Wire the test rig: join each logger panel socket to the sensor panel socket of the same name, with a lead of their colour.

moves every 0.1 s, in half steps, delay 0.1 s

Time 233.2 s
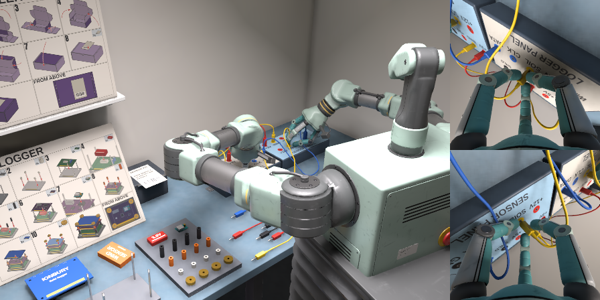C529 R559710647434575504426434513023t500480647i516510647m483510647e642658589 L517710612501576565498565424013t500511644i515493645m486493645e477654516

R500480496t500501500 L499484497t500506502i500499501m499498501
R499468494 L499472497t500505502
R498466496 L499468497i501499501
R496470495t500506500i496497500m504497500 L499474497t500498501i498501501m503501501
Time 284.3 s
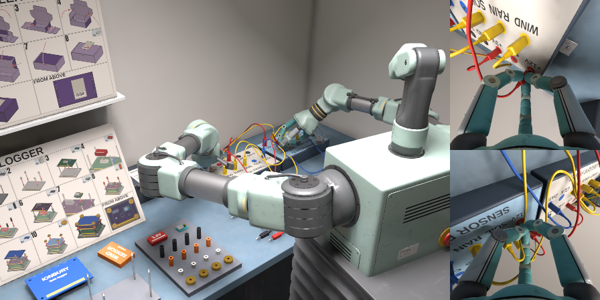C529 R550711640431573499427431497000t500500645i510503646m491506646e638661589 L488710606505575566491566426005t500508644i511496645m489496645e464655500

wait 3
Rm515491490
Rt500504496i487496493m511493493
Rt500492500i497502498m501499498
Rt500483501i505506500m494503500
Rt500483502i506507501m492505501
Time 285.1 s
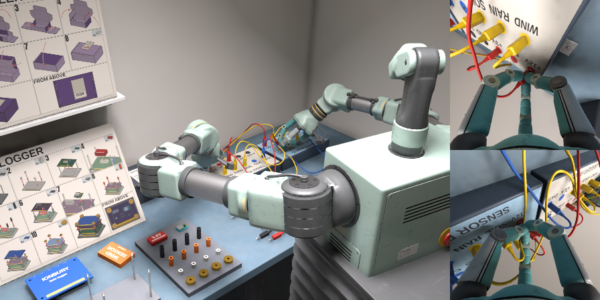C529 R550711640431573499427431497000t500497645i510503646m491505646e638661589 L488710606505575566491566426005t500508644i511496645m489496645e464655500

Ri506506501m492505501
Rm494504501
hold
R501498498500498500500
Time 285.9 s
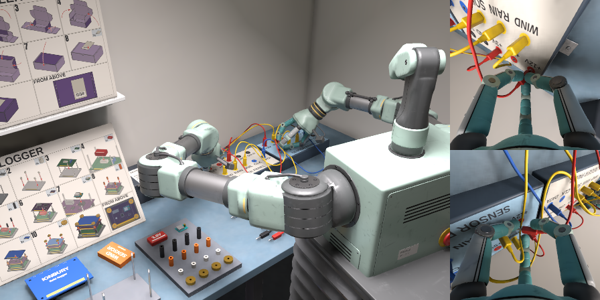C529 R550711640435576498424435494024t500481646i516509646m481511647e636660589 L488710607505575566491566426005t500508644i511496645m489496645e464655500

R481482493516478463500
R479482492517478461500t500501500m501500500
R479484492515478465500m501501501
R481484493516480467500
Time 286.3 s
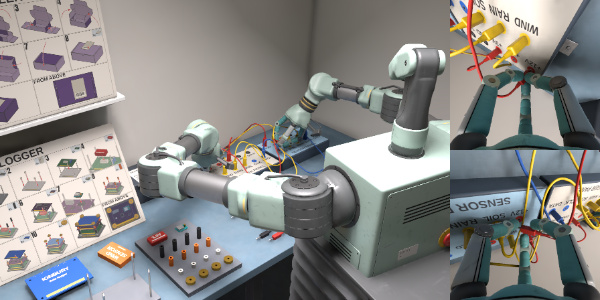C529 R549709640452588499414453478023t500480646i516509646m483508646e625652589 L488710607505575566491566426005t500508644i511496645m489496645e464655500

R487488494509486478500i501501500
R492492495i501501501m500504501
R497496493i502501501m499504501
hold
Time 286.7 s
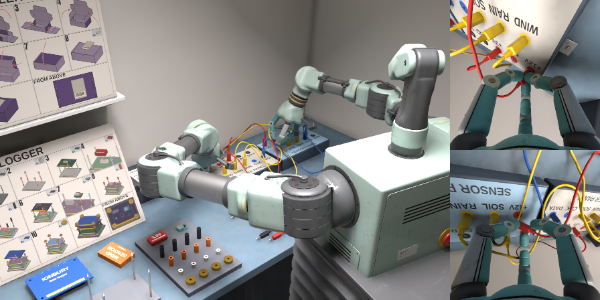C529 R546708640466594501411468468022t500481646i516510646m484508647e615648588 L488710606505575566491566426005t500508644i511496645m489496645e464655500

Rm499503500
hold
Rm498503500
R500498496503498499500
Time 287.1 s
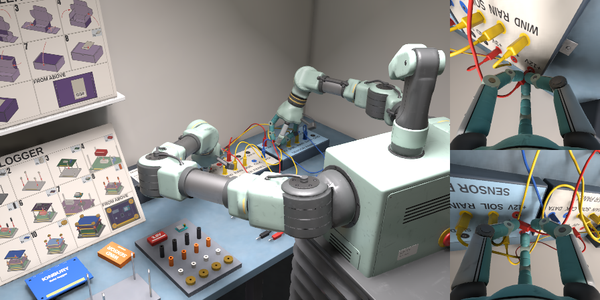C529 R546708640466594501411468468022t500481646i517510647m484509647e615648588 L488710606505575566491566426005t500508644i511496645m489496645e464655500

R500498496510496495500
R499500494522490488500i501500500
R498498492532486480500
R498500492539484475500
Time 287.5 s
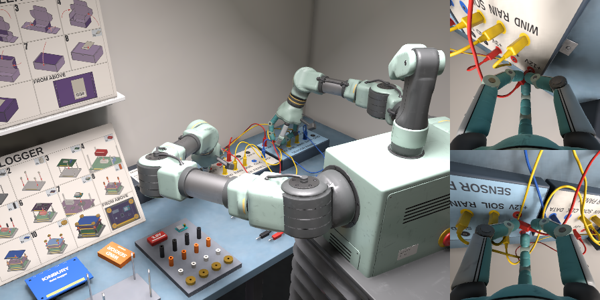C529 R546708640469595505411472464023t500481646i517510647m483510646e616647588 L488710606505575566491566426005t500508644i511496645m489496645e464655500

R498498492539484475500
R497498493535486477500e492478497
R499498494523490486500
R500500496
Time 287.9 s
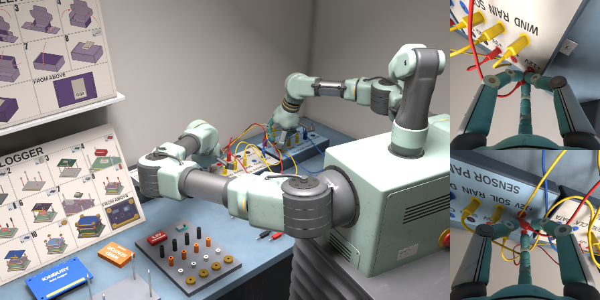C529 R546708639481595524412495452024t500481646i517510647m483510647e617644589 L488710606505575566491566426005t500508644i511496645m489496645e464655500

R502500497504498498500
L501504498
R501498498i500499500
Rm499502501
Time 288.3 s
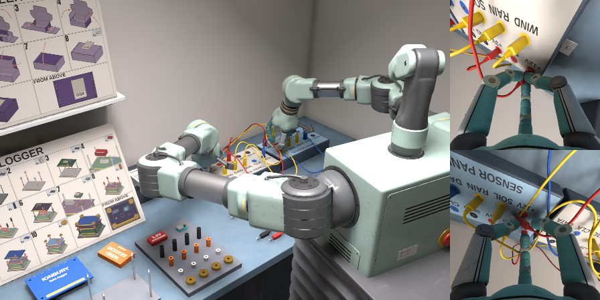C529 R546708639484594529413500450024t500481646i517510647m483510647e617642588 L488710606505575566491566426005t500508644i511496645m489496645e464655500

hold
hold
hold
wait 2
R503498499i499501500m500501500
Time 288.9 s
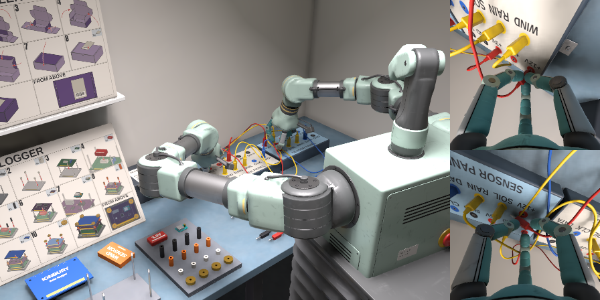C529 R546708639484594529413500450023t500481646i517509647m483510647e617642588 L488710606505575566491567426005t500508644i511496645m489496645e464655500

hold
hold
hold
R504498498503484488500m500501500
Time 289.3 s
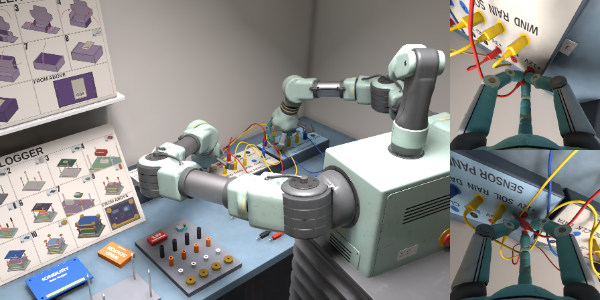C529 R546708639484594529413500450023t500481646i516510647m483510647e617642588 L488710606505575566491567426005t500508644i511496645m489496645e464655500

R508498498506468475500
R507500500510452461500
R506500501510446457500i501499500
R501502503511444455500
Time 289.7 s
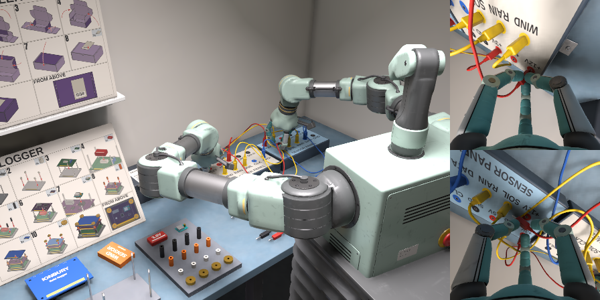C529 R547709640492595530426515435023t500481646i516510647m483510647e614642588 L488710606505575566491567426005t500508644i511496645m489496645e464655500

R499502502511448460500
R497502501507464474500
R499500502m500500499 Lm519504489
Rm500499500
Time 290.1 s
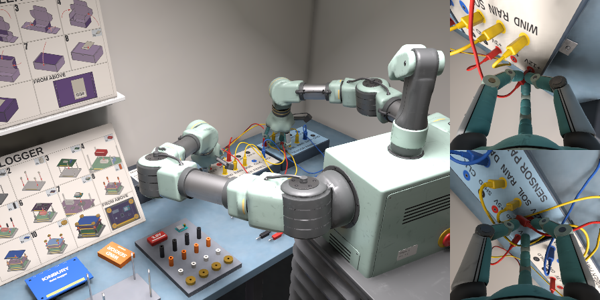C529 R547709641504594535452532419023t500481646i517510647m483511647e606643585 L488710606505575566491567426005t500508644i511495645m489496645e464655500

R503498499
hold
hold
hold
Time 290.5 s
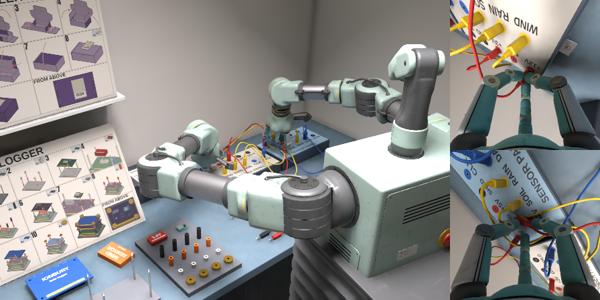C529 R547709641504594535452532418023t500481646i517510647m483509647e606643585 L488710606505575566491567426005t500508644i511495645m489495645e464655500

hold
hold
R504498498
Li481504489
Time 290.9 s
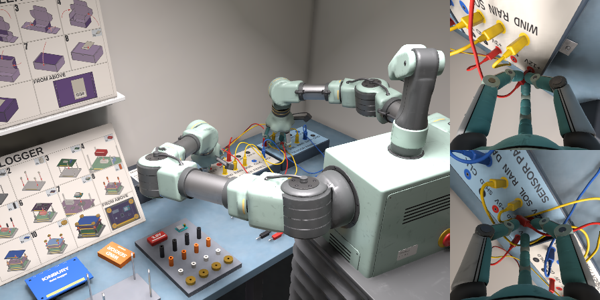C529 R547709641504594535452532418023t500481646i517510647m483509647e606643585 L488710606505575566491567426005t500508644i511495645m489495645e464655500

hold
hold
R504496498500496500500t500492500i506504500m494504500
R505496496500490500500t500490500
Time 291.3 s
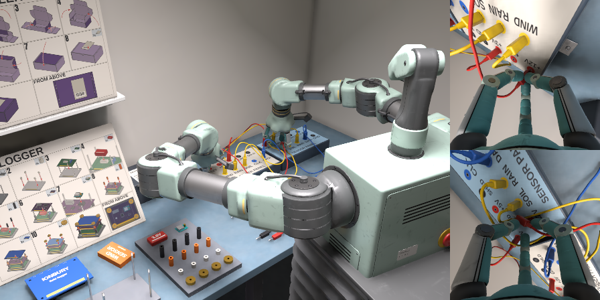C529 R547710641504594535452532418023t500481646i517510647m483509647e606643585 L488710606505575566491567426005t500508644i511495644m489495645e464655500

R506496494500484500500
R507498493500478500500t500495500m496502500
R509498494500474500500m497502500
R507498493500472500500
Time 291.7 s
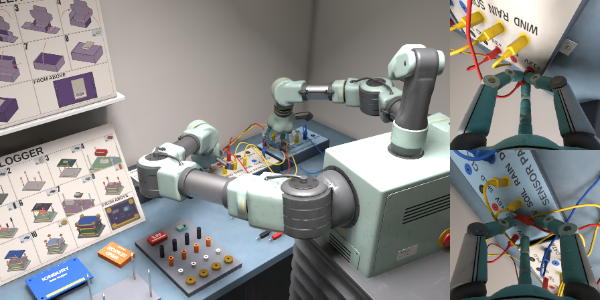C529 R548709640500594535461532414038t500471646i523513647m478513646e609643586 L488710606505575566491567426005t500508644i511495644m489495645e464655500

R506496494500476500500
R505496496500480500500t500500501
R505498496500488500500t500501501
hold
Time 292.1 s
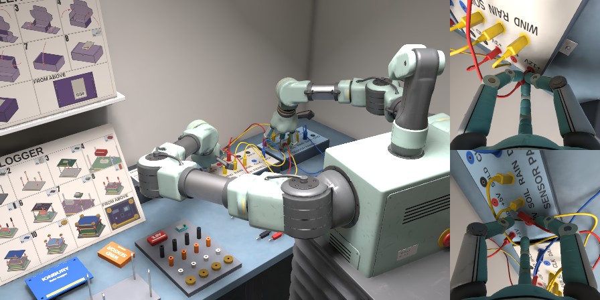C529 R549709640496594535473532409040t500471647i523513647m476513646e614643588 L488710606505575566491567426005t500508644i511495644m489495645e464655500

Rt500501500
R502498497t500501500m500501501
Rt500501500
hold
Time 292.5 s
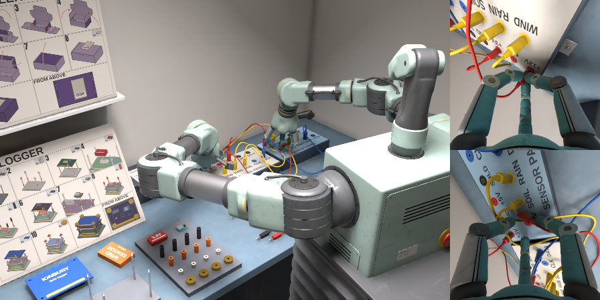C529 R549709639495594535475532409039t500473647i523513647m476514647e615644588 L488710606505575566491567426005t500508644i511495644m489495645e464656500

hold
R502494497497498501500t500496500i503502500m497502500
R502492497494494501500t500486500i510506500m488507500
R502490497490492501500t500478499i517510500m478512499
R502490497487490502500t500477499m477513498
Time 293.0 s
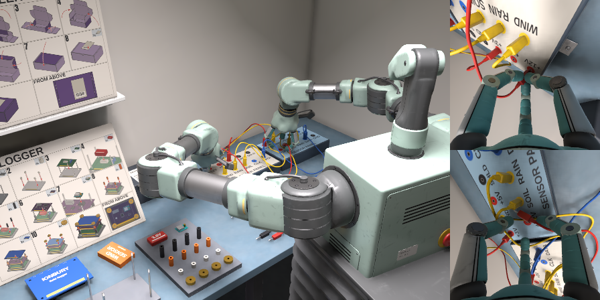C529 R549709639494594533476530408050t500466647i528516647m472516647e615644588 L488710606505575566491567426005t500508644i511495644m489495645e464655500

R501488494485488502500t500482498m480512497
R501486494482486503500t500488499m486509498
R501486494482486503500m490508499
R499486494480486502500t500496500i498499499m497504500
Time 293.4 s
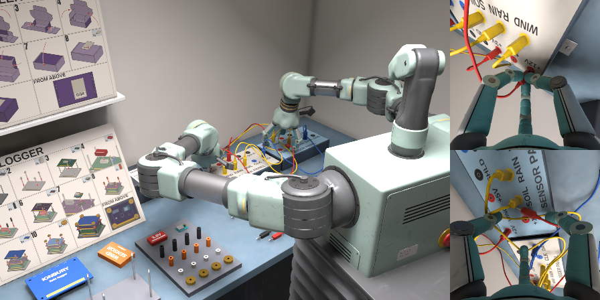C529 R549707638491597523482521404083t500449645i540523647m455524645e615644588 L488710606505575566491566426005t500508644i511495644m489495645e464656500

R499488494483486501500t500507501i491494499m510497501
R497490493485488502500t500513500i484491497m518493500
R499494494487490502500t500516499i483490496m520491498
R500496496490492501500t500512498i488493497m514493498
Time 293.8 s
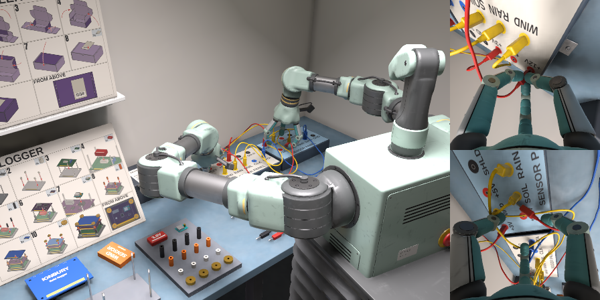C529 R549706637489599512489510401062t500458646i530517645m465520645e612644587 L488710606505575566491566426005t500508644i511495644m489495645e464655500

R502498497493494500500t500508499i494496499
R503498495t500495502i512507504m492505503
R503498495t500486502i518511504m485509503
hold
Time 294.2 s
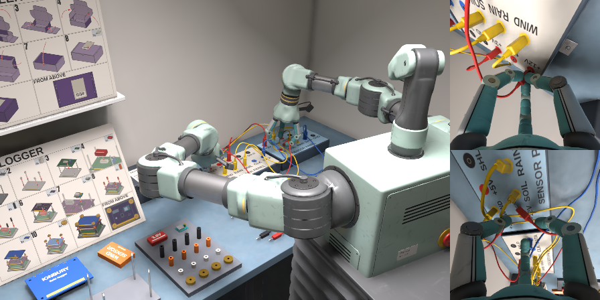C529 R548706637488599507493506400058t500461646i531518646m468518646e609645586 L488710606505575566491567426005t500508644i511495644m489495645e464655500

Ri510506500
Rm494503500
Rt500498500
Rm498501500
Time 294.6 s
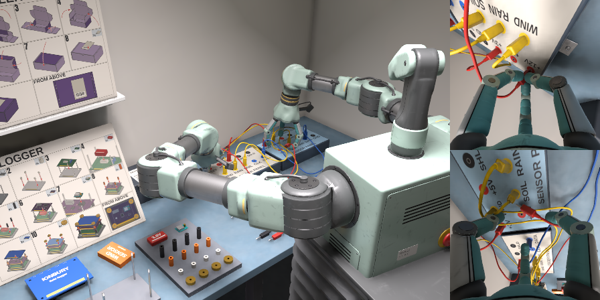C529 R548706637488599507493506400078t500453646i541524647m459523647e609645586 L488710606505575566491566426005t500508644i511495644m489495645e464655500

R504498498503498499500
R512502500507492497500m501500500
R521508501513482494500t500504500i496498500m504498500e519498507
R526512504517474492500t500512500i490494500m510494500
R526512504521470492500i490494500m511494500
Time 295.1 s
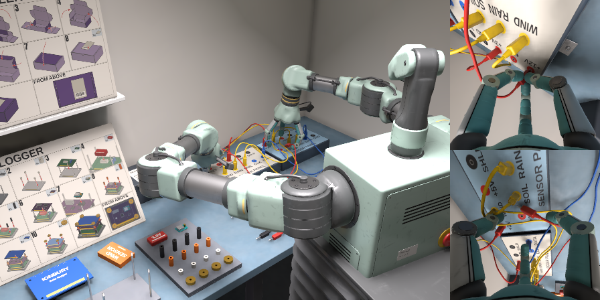C529 R550707637489599510497510401079t500453646i541524646m459524647e611645587 L488710606505575566491567426005t500508644i511495644m489495645e464656500

R521508504521468492500t500512500i490494500m511494500
R516504501520470491500t500502499i497498499m503499499
R510502499517474492500t500507499i492495498m508496498
R506500499513482494500t500501500i499499500m501500500
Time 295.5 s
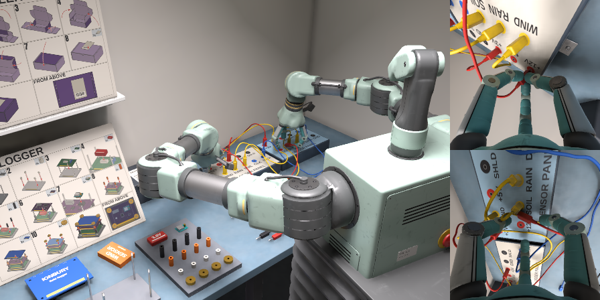C529 R553709639492597521516522404053t500466646i530518646m470517647e618644589 L488710606505575566491566426005t500508644i511495644m489495645e464656500

R503500499509488496500t500505500i494496499m507496499
R503500499t500501501i500500501m500500501
Rt500504499i496498499m505497499
R504498498t500499501i501501501m499500501
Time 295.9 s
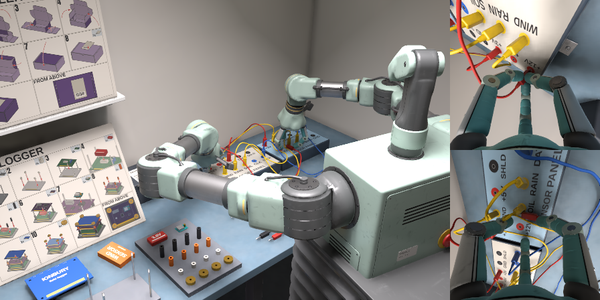C529 R554709639493596526526527407044t500469646i526515646m474515646e620645589 L488710606505575566491566426005t500508644i511495644m489495645e464656500

hold
Rm498501501
hold
R501496498502498501500t500505500i497498500m504498500
R506498499508486505500t500506500i492495500
